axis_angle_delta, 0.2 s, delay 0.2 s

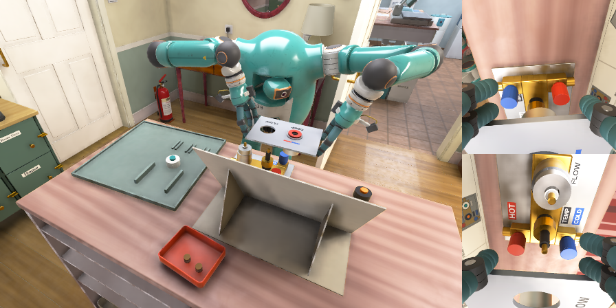R 469 -30 1037, 7 34 -94, -100 6 -6, 70, tips 0 -44 145, 12 42 147, -12 43 146. L 510 203 1038, -4 -32 -95, 96 -28 6, 70, tips 0 44 146, 12 -43 147, -12 -43 147. Base. Camera 1174 78 1460, -78 -19 -60, -24 97 1

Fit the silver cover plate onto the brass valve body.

right position: -2.2 -6.4 -1.3; rotation: -0.41 0.72 -0.56 0.9; gripper: 7.1; thumb: 0.0 -0.2 0.0; index: 0.0 0.0 0.0; middle: 0.0 0.0 0.1
left position: -1.8 -7.3 -1.3; rotation: -0.37 0.39 -0.85 2.2; gripper: 7.1; thumb: 0.0 0.1 -0.1; index: 0.0 0.0 0.0; middle: 0.0 0.1 0.0
base: 0.0 0.0 0.0
